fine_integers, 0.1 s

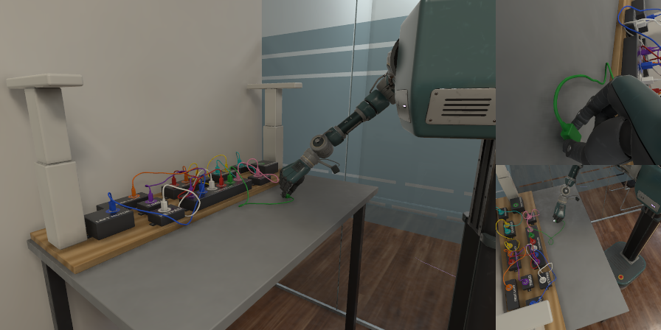R 406 -419 24, 38 -26 -89, 55 84 -1, 5, tips 15 32 125, 15 60 126, 6 44 64, -10 42 57, -22 41 52. Base. Camera 209 668 402, 30 -93 -23, -95 -31 -1
40629,-41862,2413,7643,25722,-2006,467,1497,3236,12483,1545,5975,12630,625,4431,6421,-1032,4241,5705,-2156,4080,5195,0,0,0

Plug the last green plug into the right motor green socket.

41003,-41679,2493,5385,26197,-1522,0,1644,4187,12221,1666,5086,12377,616,4421,6448,-1051,4269,5686,-2118,4078,5190,1,-12,2
